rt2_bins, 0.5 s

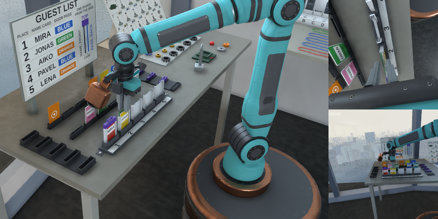R 461 350 892, 0 0 -100, -100 9 0, 15. Camera -102 1331 1666, 32 -76 -57, -91 -42 6

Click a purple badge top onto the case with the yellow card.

0 128 128 129 128 128 128 200
